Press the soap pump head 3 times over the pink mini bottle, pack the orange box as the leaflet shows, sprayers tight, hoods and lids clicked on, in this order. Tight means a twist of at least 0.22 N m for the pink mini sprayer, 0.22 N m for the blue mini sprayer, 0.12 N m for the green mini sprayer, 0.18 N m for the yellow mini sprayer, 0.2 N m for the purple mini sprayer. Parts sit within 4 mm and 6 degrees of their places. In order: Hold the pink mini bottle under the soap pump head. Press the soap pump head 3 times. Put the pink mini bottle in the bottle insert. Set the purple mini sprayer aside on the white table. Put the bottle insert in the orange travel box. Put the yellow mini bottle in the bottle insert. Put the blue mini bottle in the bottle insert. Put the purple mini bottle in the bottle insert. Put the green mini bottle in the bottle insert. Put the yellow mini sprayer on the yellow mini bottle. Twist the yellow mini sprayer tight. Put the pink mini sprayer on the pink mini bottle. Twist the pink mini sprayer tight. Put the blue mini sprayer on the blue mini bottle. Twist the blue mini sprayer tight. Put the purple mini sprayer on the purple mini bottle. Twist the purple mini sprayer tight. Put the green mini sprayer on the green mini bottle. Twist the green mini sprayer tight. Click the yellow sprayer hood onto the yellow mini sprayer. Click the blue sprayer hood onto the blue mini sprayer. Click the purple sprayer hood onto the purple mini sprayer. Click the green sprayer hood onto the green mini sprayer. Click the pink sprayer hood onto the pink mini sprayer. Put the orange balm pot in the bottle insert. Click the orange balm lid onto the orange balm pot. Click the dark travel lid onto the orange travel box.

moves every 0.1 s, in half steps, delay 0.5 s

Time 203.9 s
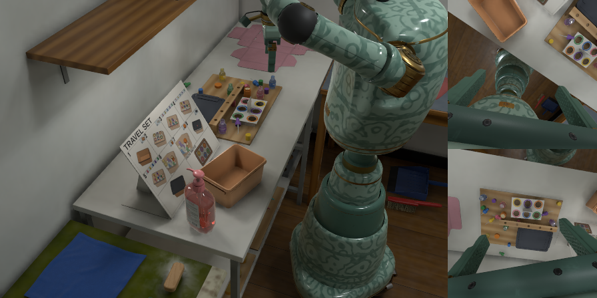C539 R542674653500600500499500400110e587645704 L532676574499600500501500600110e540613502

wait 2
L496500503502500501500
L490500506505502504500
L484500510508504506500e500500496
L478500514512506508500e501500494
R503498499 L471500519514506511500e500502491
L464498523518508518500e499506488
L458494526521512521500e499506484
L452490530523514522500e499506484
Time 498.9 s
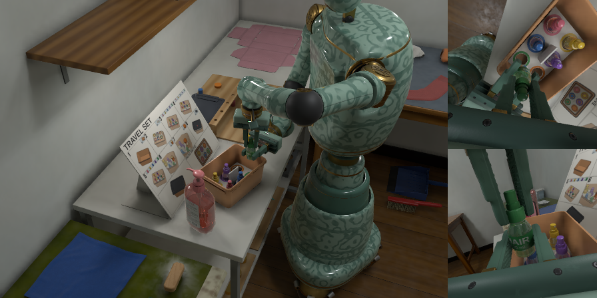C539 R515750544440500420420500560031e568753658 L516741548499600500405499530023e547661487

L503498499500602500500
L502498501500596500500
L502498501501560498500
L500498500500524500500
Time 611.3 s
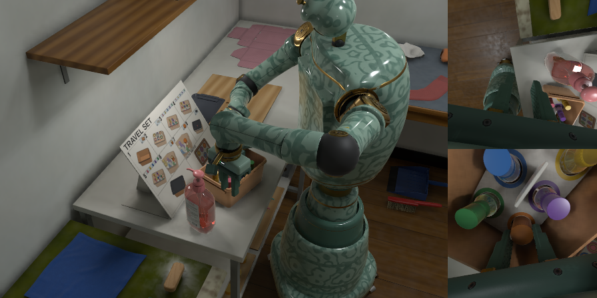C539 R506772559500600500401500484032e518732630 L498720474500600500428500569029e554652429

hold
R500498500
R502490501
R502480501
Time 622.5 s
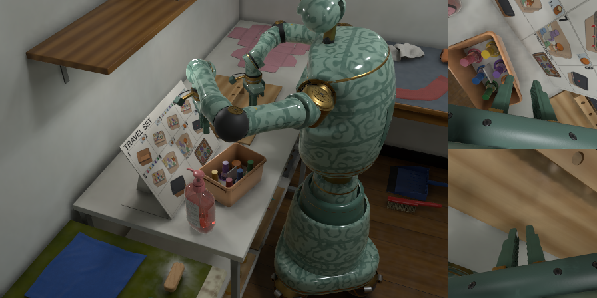C539 R524768642501600500465500594013e557713707 L478732560500600500470500595029e501679491

R496496507500510500500 L509502509499498502500
R490490515499522502500 L522502519498494504500
R481488526501540503500 L537506534498488504500
R469486536501558503500 L552510548496484505500
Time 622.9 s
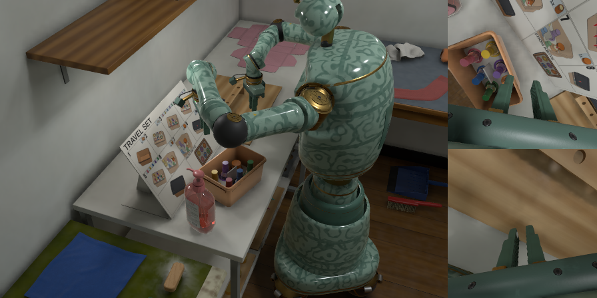C539 R525768642500600500465500594013e555712708 L479732560500600500470500595029e500682491

R458488544501572503500 L564512560495482506500
R449490551500582504503 L573512569495478506497
R446492552497586505500 L576514573496476507500
R443492552497586505495 L574514572496476507497
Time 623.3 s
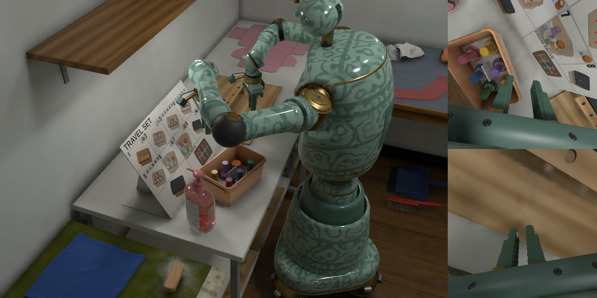C539 R523768644499600500472500596013e556711709 L481733562499600499468500595029e499682492

R442494550497586505500 L561514572496478507500
R442494550499586506500 L541514571496478507497
R442496550497586505500 L505512567496476507500
R442494550496586507500 L469512563498476508500
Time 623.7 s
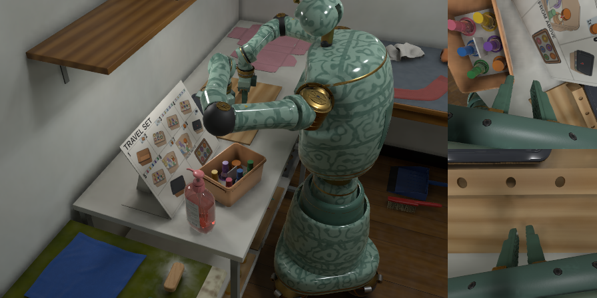C539 R513765655497600501532500595016e559705712 L496736577495600494453502588026e490680510

R442494550496586507500 L437512561498478508500
R443494548495584506503 L417512557498478508495
R449494544495576506503 L406510556497476510500
R457496537495564506490 L403510557497476510497
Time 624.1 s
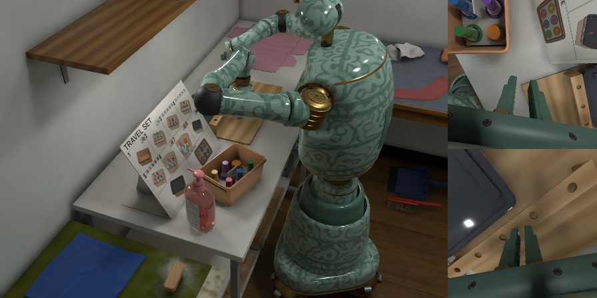C539 R502764665494600502579503562009e559703712 L507739590491599490440502580020e486680528

R469496527497546505500 L403510557499478511500
R481498517498530504500 L404510556498478513500
R492498507499514502500 L405512554498478513500
L411516550500480513497
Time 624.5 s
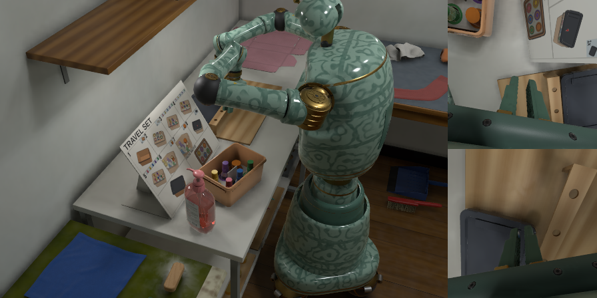C539 R488763677491600503599509494012e556700710 L493742605487598485425500566015e486680544

L426526542501482512500
L445536531499484511500
L467546517500488509500
L483546507501492507493
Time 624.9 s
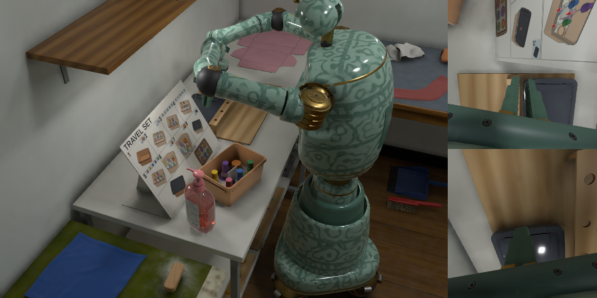C539 R482762682489599504593512464000e555700709 L475744616484597481416497554012e487681555

L491536500
L496524498501498503500
hold
L500502500
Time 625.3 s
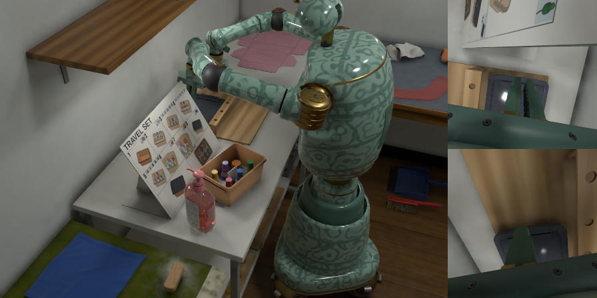C539 R482762683489599504592512463000e555700709 L460750626480595477409491541007e491687569

hold
hold
hold
L501498498
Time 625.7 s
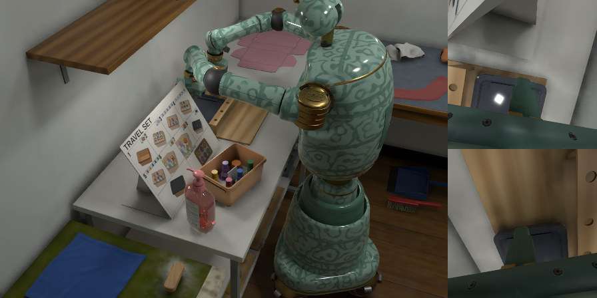C539 R482762683489599504592512463000e555700709 L458758627479595477408488537000e491693571

hold
R502498501
hold
hold
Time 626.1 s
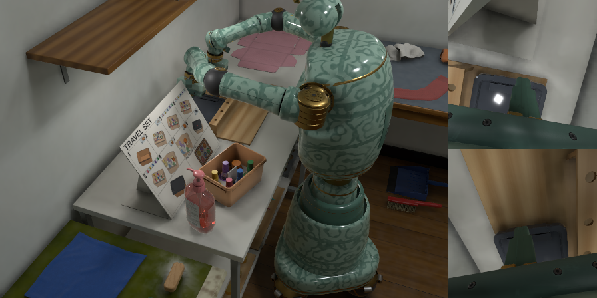C539 R482762683489599504592512463000e555700709 L458758627478595477408488537000e491693572

hold
R501502498 L502502496
R499506497 L501508494
R497512496 L501516489e494516490
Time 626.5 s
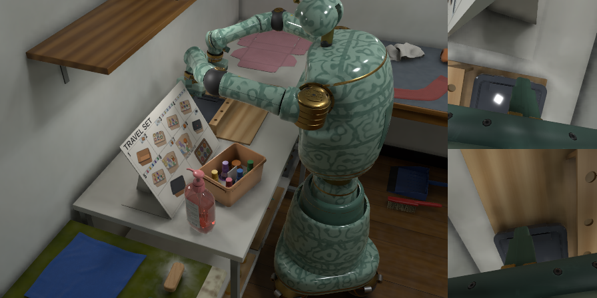C539 R482762683489599504592512463000e555700709 L457758627478595477408488537000e491693571

R496518498 L501524485
R496526498 L499532484
R497532496 L498534486
R501534498 L500536487
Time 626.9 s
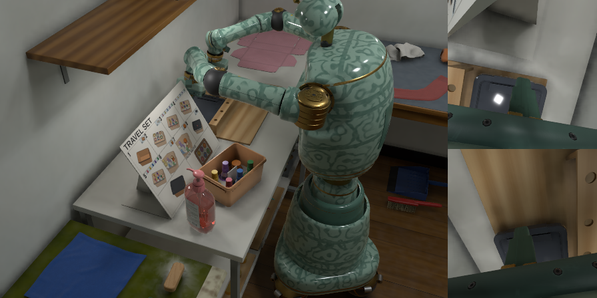C539 R482763683489599504592512463000e555700709 L458759626478595477408488537000e491693571

R500534500 L498536490
R501532498 L498532495
R501528498 L501528498
R500524496 L502524501
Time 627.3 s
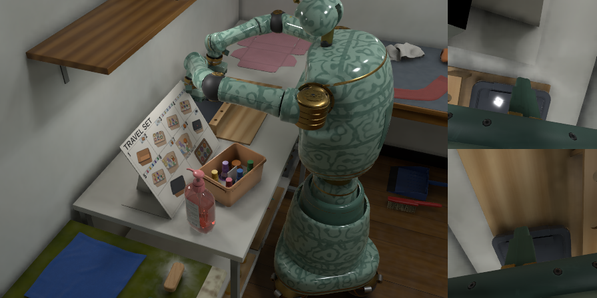C539 R481767682489599504592512463000e554702708 L457764624478595477408488537000e490696568

R498518495 L503518504
R499512493 L504510506
R498506490 L505506507
R496500489 L505502507
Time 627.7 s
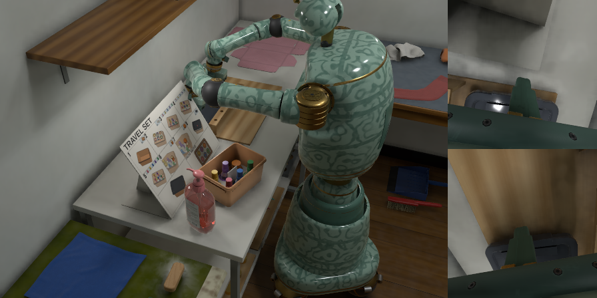C539 R481775682489599504592512463000e553708707 L456772622478595477408488537000e490702568

R498498490 L504500506
R497498488 L505500507
L505500509
hold
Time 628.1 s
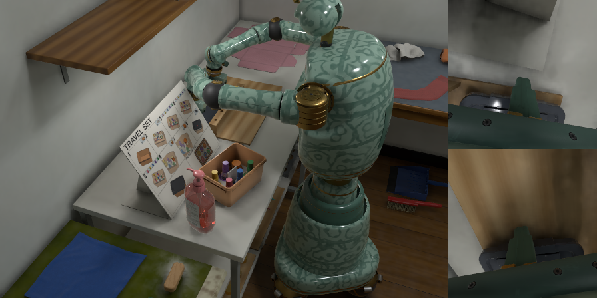C539 R481779681489599504592512463000e552709706 L457776623478595477408488537000e490704569

hold
L507500508
hold
hold
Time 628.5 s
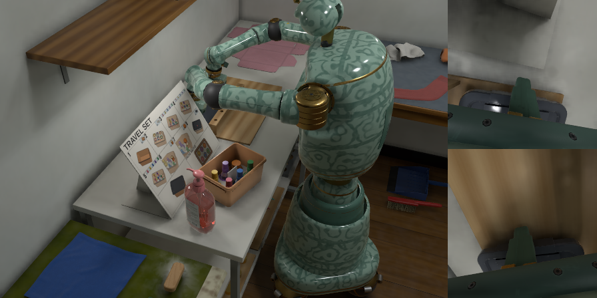C539 R480779680489599505592512463000e552709705 L457776623478595476408488537000e491704570

R497494488 L506496510
R498490490 L508490511
R500480491497500501500 L509480513
R501474494 L511474514
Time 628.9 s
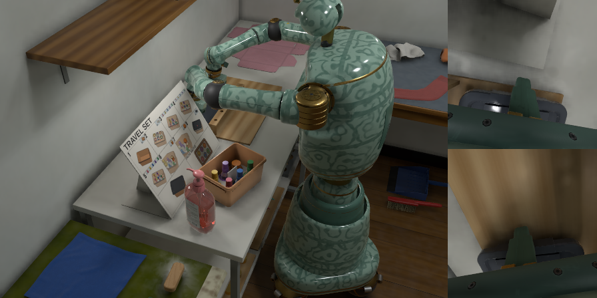C539 R480779680489599505592512463000e552709705 L457776623478595476408488537000e491704570

R501470494 L510472516
R501472494 L508472515
R499478493 L509476513
R498484490 L507484512
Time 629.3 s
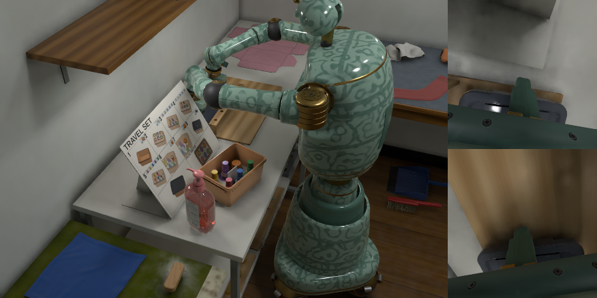C539 R480779681489599505592512463000e552709705 L457776623478595476408488537000e491704570

R499490488 L506490510
hold
hold
hold
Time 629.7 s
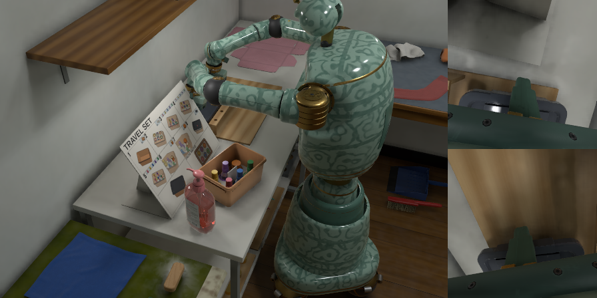C539 R481773682489599506592512462000e553706707 L458770625478595476408488537000e491700571

R500488491 L510490512
R501480494 L511480514
R505466498 L515466520
R509454500 L518456522
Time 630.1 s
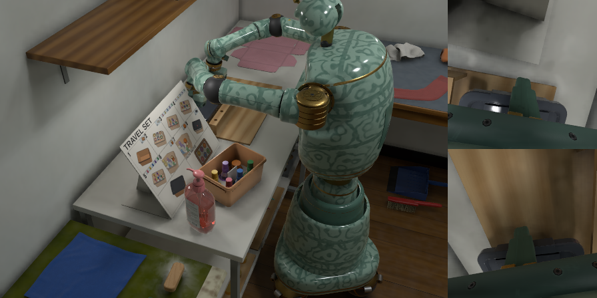C539 R481772682489599505592512462000e553706707 L458769625478595476408488537000e491700571

R519448498497500501500 L526448519501504498500
R527450491497502501500e520464519 L533450514
R543460476497504501500 L541460502503506499500
R557470461498506499500 L550470489503508499500
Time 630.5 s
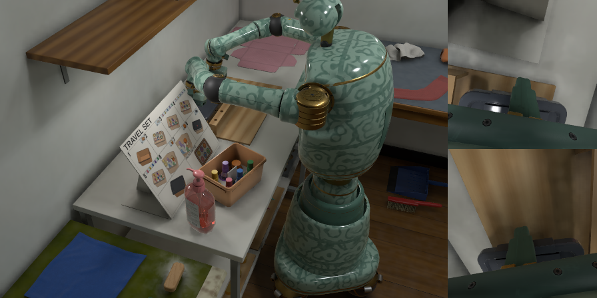C539 R481770683489599505592512462000e554704708 L458767626478595476408488537000e491698571

R567480450498508499500 L558480477501510498500
R575488443497510501500 L565486472501510498500e487488458
R576490439496510500500 L566490470501512498500
R577490437496510498500 L567490468501512498500
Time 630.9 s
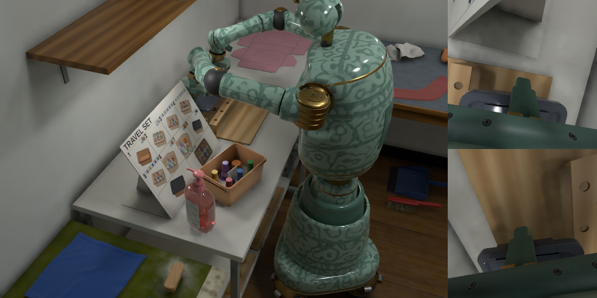C539 R485761685489599506591512461000e558699711 L462758628478594476408488538000e491692571

R577492437496510498500 L567490468503512499500
R574492438498510499500 L562490468503512499500
R567490435498512499500 L554488466502512496500
R556488430496512498500 L543486463502514496500
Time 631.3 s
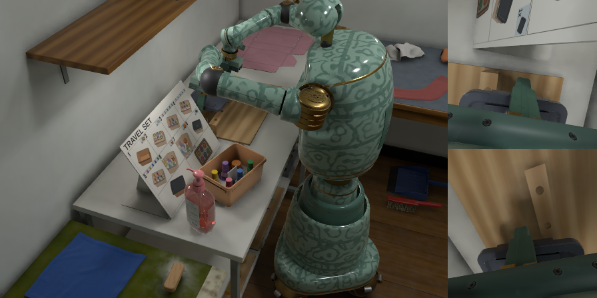C539 R499757677489599507589513456000e564694716 L472754622476594478411488544000e488688563

R542488423496514498500 L527486458501516498500
R532486416497516501500 L515486452501516498500
R523484411497518501500 L505484449501518498500
R517484410498518499500 L500484449501520498500
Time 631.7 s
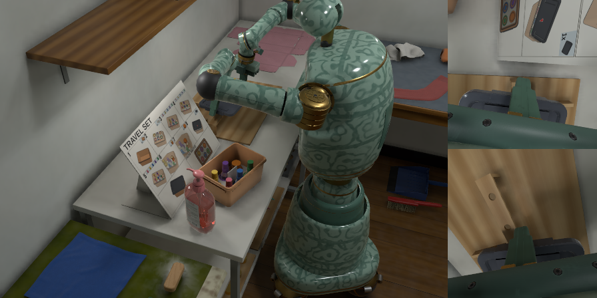C539 R516756666489599508585513449000e567690717 L485753613473594480415487551000e486685554

R515484409498518499500 L499484448501520498500
R512484410499518502500 L499484451501518498500e505494431
R511484418499516502500 L500484455501516498500
R507486430497514501500 L502486463501514498500
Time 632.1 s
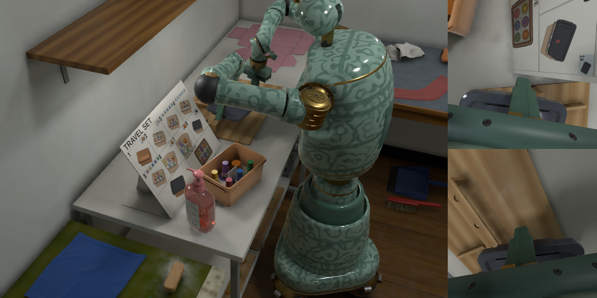C539 R527754649491599508578512438000e557682709 L489751600472594483422488561000e485682540

R503490448497510501500 L505490476501512498500
R500492464498506504500 L506492487501508498500
L506494496
R494496490
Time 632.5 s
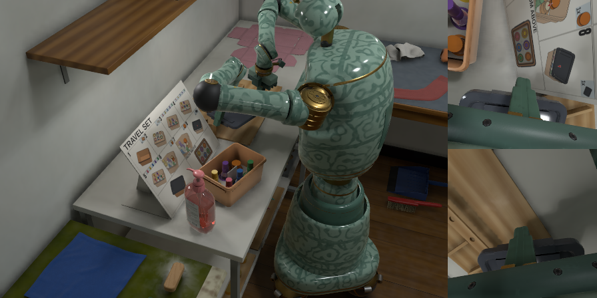C539 R531751633492599510570512430000e547676696 L487749590470594486430488570000e486680529

R492496494497500501500
hold
hold
hold
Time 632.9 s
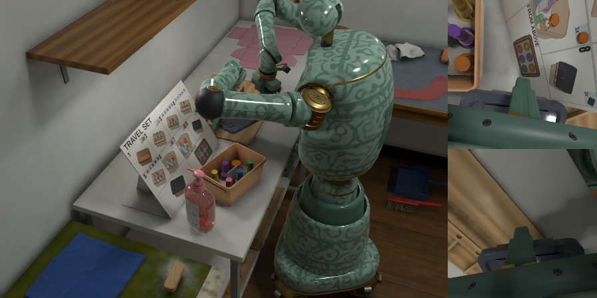C539 R533750622493599510564512424000e541672686 L486747583469594489436488575000e487679520

hold
B498501502
B496501504
B495502505
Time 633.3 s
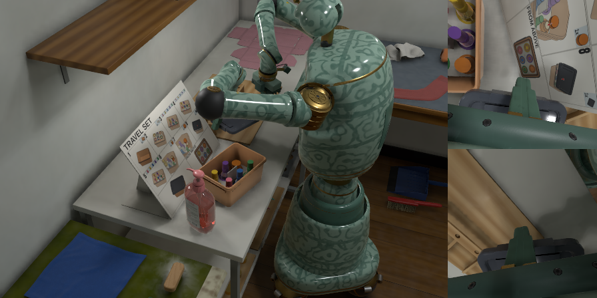C539 R533750622493599510564512424000e541672685 L486747582469594489436488575000e488679519

B494503506
B493503507
B493503508
B492504509
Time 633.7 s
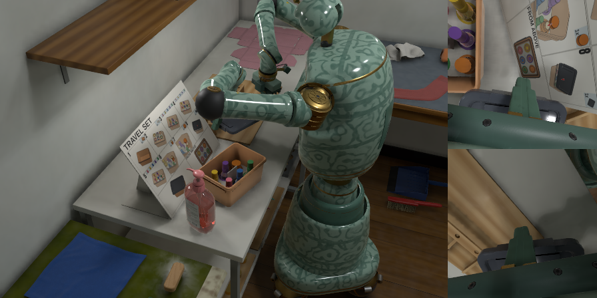C539 R533750621493599509565512425000e541672685 L486747582469594488435488575000e489679518

B491504509
B490504509
B490504510
B491504510
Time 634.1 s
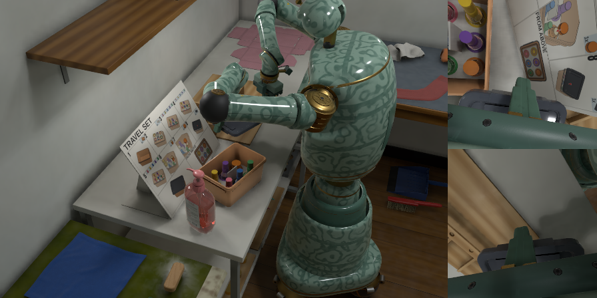C539 R534750618493599509566512426000e541672682 L488747578469594488434488574000e491679515

B492504509
B492504508
B492504508
R495496493 B493503507
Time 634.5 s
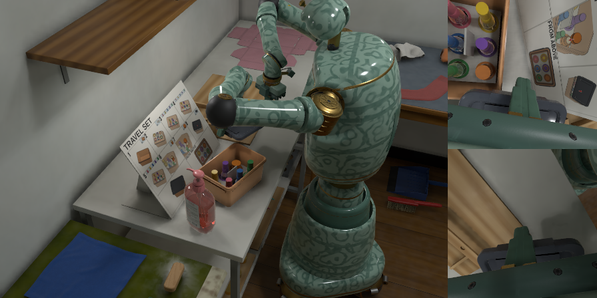C539 R537750613493599509568512428000e542672676 L492747571470594487432488572000e497679507

B494502506
B496502505
B497501503
hold
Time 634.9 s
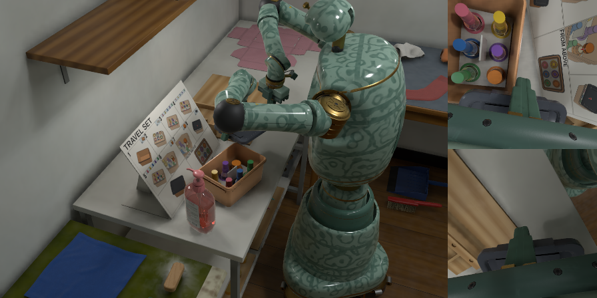C539 R539750608493599509570512429000e542672672 L495747565470594486430488570000e501679503

B499501501
B498501502
B496502504
B495503506
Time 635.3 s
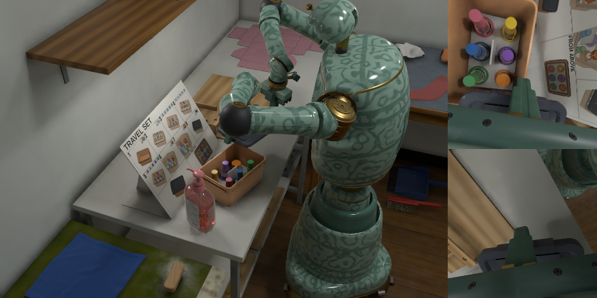C539 R540750605492599509571512431000e542672669 L497747561470594486429488569000e505679498

B493503507
B492503508
B492504509
B492504509
